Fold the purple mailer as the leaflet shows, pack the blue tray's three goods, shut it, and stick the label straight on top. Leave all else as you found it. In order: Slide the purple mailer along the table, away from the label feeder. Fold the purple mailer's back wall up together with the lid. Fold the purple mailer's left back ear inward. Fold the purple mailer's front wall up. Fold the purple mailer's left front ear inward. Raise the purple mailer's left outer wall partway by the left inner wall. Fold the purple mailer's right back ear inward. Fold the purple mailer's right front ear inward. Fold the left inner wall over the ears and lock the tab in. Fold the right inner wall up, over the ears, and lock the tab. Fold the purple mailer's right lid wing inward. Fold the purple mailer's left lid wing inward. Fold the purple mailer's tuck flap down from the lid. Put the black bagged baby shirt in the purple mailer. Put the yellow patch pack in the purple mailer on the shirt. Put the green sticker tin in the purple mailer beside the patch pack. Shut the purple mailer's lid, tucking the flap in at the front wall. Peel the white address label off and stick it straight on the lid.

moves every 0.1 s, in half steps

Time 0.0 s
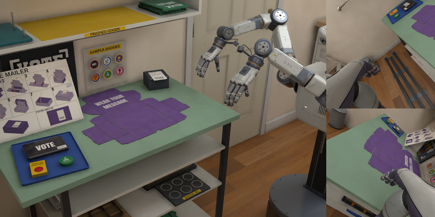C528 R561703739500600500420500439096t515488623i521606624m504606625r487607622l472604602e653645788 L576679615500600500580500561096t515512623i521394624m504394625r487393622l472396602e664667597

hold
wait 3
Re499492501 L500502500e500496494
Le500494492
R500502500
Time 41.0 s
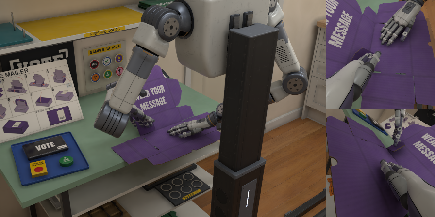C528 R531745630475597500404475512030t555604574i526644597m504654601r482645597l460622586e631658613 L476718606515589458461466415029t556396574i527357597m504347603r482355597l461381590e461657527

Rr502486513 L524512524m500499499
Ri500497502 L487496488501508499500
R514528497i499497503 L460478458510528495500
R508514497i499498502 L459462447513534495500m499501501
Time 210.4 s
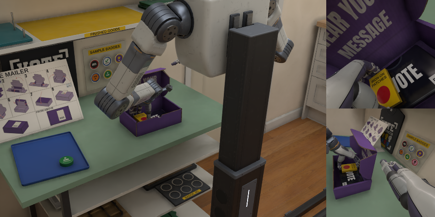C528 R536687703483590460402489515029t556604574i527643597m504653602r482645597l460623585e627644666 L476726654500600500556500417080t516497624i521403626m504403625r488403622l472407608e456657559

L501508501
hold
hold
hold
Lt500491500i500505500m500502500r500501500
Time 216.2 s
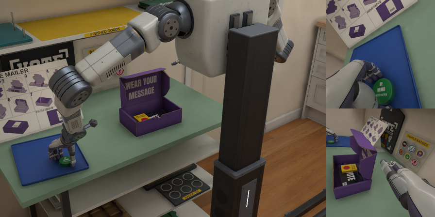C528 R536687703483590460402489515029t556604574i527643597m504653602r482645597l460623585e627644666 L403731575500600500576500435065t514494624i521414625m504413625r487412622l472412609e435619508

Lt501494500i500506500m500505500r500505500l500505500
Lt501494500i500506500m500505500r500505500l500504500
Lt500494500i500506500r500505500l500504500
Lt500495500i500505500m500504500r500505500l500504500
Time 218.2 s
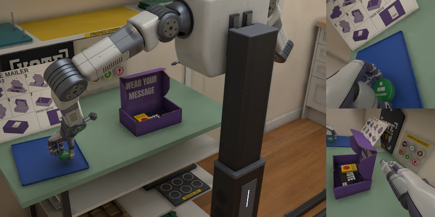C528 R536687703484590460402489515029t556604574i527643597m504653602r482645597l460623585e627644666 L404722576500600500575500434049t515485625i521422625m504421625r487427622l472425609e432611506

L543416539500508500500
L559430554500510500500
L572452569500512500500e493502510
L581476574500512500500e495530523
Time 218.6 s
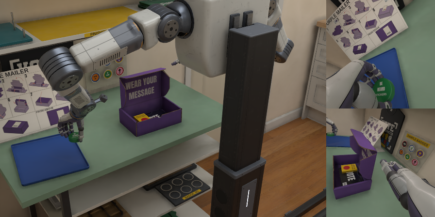C528 R536687703483590460402489515029t556604574i527643597m504653602r482645597l460623585e627644666 L415707586499600500571501429049t515485625i521422625m504421625r487427622l472425609e430605506

L584492577500510500500
L587498577500510500500
L587498577500512497500
L588498578501512499500
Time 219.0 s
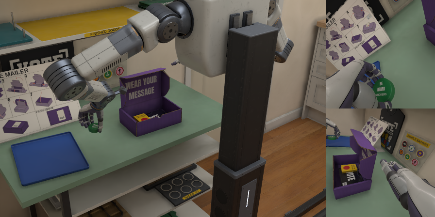C528 R536687703484590460402489515029t556604574i527643597m504653602r482645597l460623585e627644666 L431706600499600500566500425049t515485625i521422625m504421625r487427622l472425609e431617513

L587496577500510500500
L588498575500508500500
L591498573500506500500e521574563
L594500570500506500500e527574568
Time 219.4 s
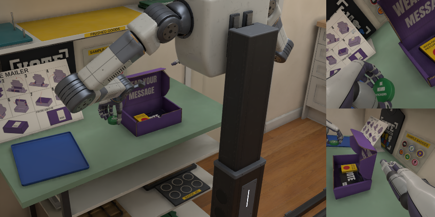C528 R536687703484590460402489515029t556604574i527643597m504653602r482645597l460623585e627644666 L448706616500600500561500421049t515485625i521422625m504421625r487427622l472425609e435632524

L596500567e534572572
L596500567500504500500e541572573
L595498565e547566576
L596500564500502500500e553562578
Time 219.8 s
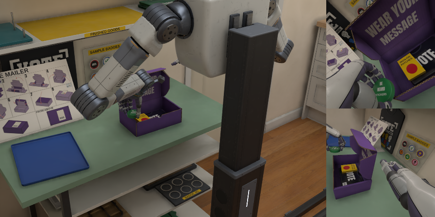C528 R536687703484590460402489515029t556604574i527643597m504653602r482645597l460623585e627645666 L470705631500600500558500419049t515485625i521422625m504421625r487427622l472425609e443647539

L596500564500502500500e557554580
L596500564500504500500e562548581
L598500565e566542582
L592502565500502500500e567534581
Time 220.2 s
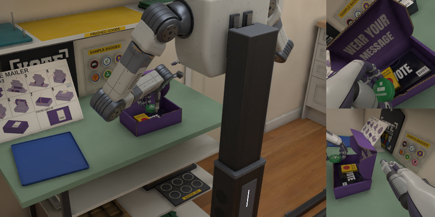C528 R536687703484590460402489515029t556604574i527643597m504653602r482645597l460623585e627644666 L487705642500600500557500418049t515485625i521422625m504421625r487427622l472425609e455657555

L565506574e556522578
L532512581501502499500
L493522578
L469532569
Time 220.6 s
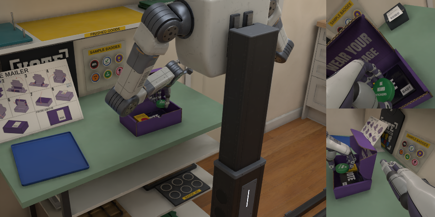C528 R536687703483590460402489515029t556604574i527643597m504653602r482645597l460623585e627645666 L498708660500600500556500417049t515485625i521422625m504421625r487427622l472425609e464660570

L469550542
L484562518
L499566501e513504501
L501558499e511504502
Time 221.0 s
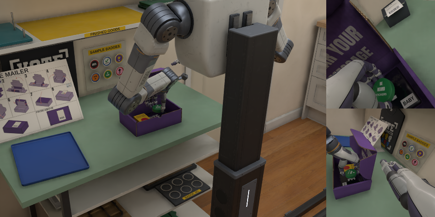C528 R536687703484590460402489515029t556604574i527643597m504653602r482645597l460623585e627644666 L494719665500600500556500417049t515485625i521422625m504421625r487427622l472425609e466660573

L500548500
L499538499
L500520500t502487498m501505498
hold
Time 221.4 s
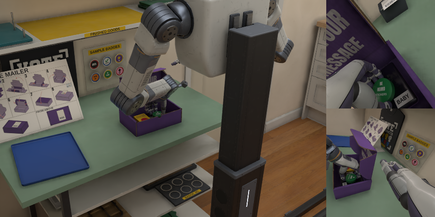C528 R536687703483590460402489515029t556604574i527643597m504653602r482645597l460623585e627644666 L494727666500600500556500417049t515485625i521422625m504422625r487427622l472425609e468660573

hold
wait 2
Lt501490499i499506500m500504500
Lt500497500i500502500m500501500
Lt500501500i500499500m500499500r500499500l500499500
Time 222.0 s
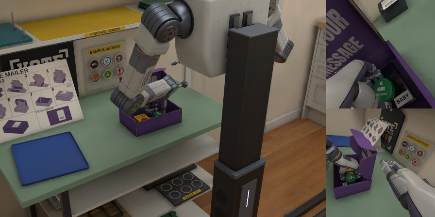C528 R536687703483590460402489515029t556604574i527643597m504653602r482645597l460623585e627644666 L494727665500600500556500417050t515486624i521421625m505421625r487427622l472425609e468660573

Lt500503500i500497500m500497500r500496500l500496500
Lt500505500i500495500m500495500r500494500l500494500
Lt500511500i500489500m500489500r500485500l500484499
Lt500512499i500488499m500492500r500486500
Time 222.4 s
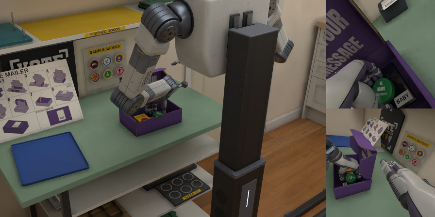C528 R536687703483590460402489515029t556604574i527643597m504653602r482645597l460623585e627644666 L494727665500600500556500417066t515494625i521413625m504413625r487416622l472413609e468660573

Lt500508499i500490499r500490500
Lt500501500i500499500m499498500
Lt500498501i500503501
L500496500m499498501
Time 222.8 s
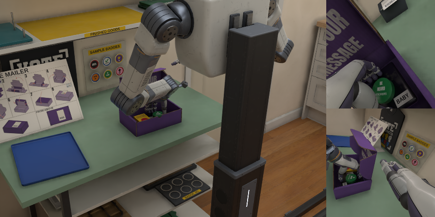C528 R536687703483590460402489515029t556604574i527643597m504653602r482645597l460623585e627644666 L494727665500600500556500417072t515497624i521409625m504410625r487410622l472408608e468660573

L500468500t500498500
L500438500m500500501
L499420501m501501500e478488504
L501420496499500501500e476488505
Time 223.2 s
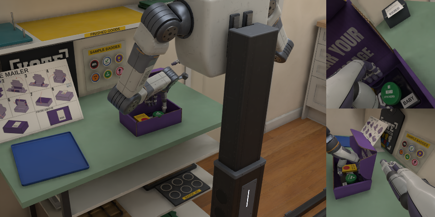C528 R536687703483590460402489515029t556604574i527643597m504653602r482645597l460623585e627644666 L494715665500600501556500417071t515496624i521410626m504410626r487410622l472408608e465659573

L516432477
L533450449
L543470423501504501500
L543486406504510501500e490508434
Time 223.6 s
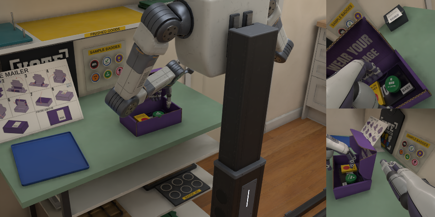C528 R536687703483590460402488515029t556604574i527643597m504653602r482645597l460623585e627645666 L501705654499600501555501416071t515496624i521410626m504410626r487410622l472408608e464660568

L528502393509520502500e468496414
L509514389511528502500e450482397
L497518388513532504500e441468389
L494518388514534505500e443458391
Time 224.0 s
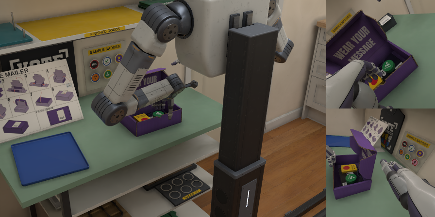C528 R536687703483590460402488515029t556604574i527643597m504653602r482645597l460623585e627644666 L502708632497599510537510408071t515496624i521410626m504410626r487410622l472408608e455657548

L495520390514534505500e446448393
L497520388514534505500e453442397
L495520390517536505500e459436403
L496518395514534505500e467436415
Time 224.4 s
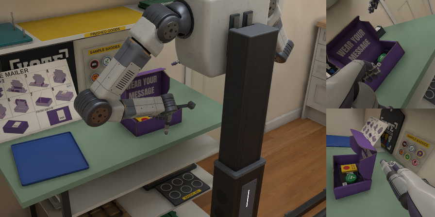C528 R536687703483590460402488515029t556604574i527643597m504653602r482645597l460623585e627645666 L502711613497598520516521403071t515496624i521410626m504410626r487410622l472408608e445646527

L497512432509522502500e481458450
hold
L500502500
hold
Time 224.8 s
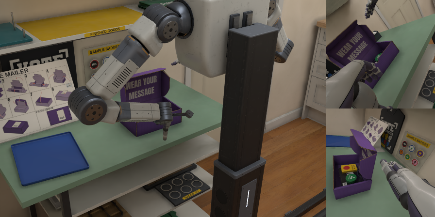C528 R536687703483590460402489515029t556604574i527643597m504653602r482645597l460623585e627645666 L502712604498597524506525403071t515496624i521410626m504410626r487410622l472408608e443640520

hold
hold
hold
Lt516491501i500491498m500496500r500499500
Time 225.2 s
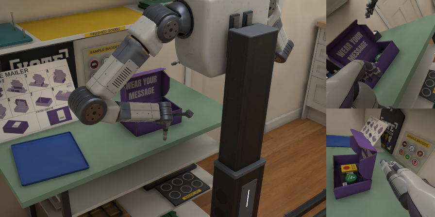C528 R536687702483590460402489515029t556604574i527643597m504653602r482645597l460623585e627645666 L501712604498597524507524403071t516496624i521410626m504410626r487410622l472408608e443640521

Lt543469495i502474493m500484500r499490499l499498499
Lt555444479i504458482m500463495r498474496l496488494
Lt539427461i504462479m500445480r496455483l491476485
Lt498426454i503473480m500456478r496461482l489472479
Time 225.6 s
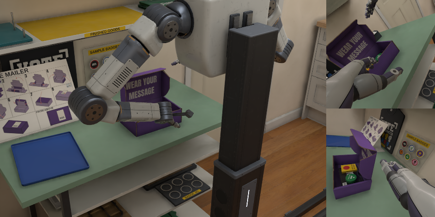C528 R536687703483590460402489515029t556604574i527643597m504653602r482645597l460623585e627645666 L501712604498597524507524403058t574445606i525371610m504372621r485383617l469399604e443640521

Lt482452468i502487488r498478486l492481484
Lt482479487i501493493m500492492r499490491l496490490
Lt491494498m500497496r499493493
Lt497498499m500498498
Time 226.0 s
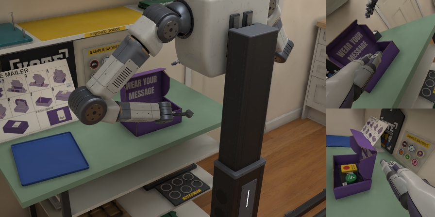C528 R536687703483590460402489515029t556604574i527643597m504653602r482645597l460623585e627645666 L501712604498597524507524403030t557397575i527357597m504347603r482356599l461380589e443640521

Li500500499l500499499e515502481
Le528506463
Le538508456
Le541508456
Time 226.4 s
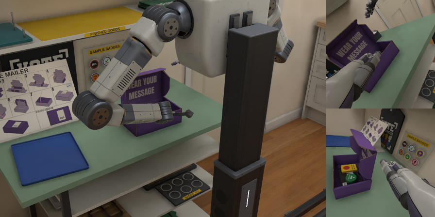C528 R536687703483590460402489515029t556604574i527643597m504653602r482645597l460623585e627645666 L501712604498597524507524403030t556396574i527357597m504346602r482355597l461380589e448641515

Le542506457
Le545506460
Le548506460
Ll499500499e549506461
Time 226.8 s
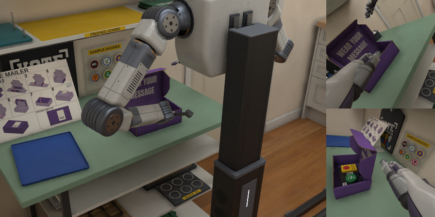C528 R536687703483590460402489515029t556604574i527643597m504653602r482645597l460623585e627644666 L501712604498597524507524403030t556396574i527357597m504346602r482355597l461380589e456642507

Le547506467
hold
Ll499497496
hold
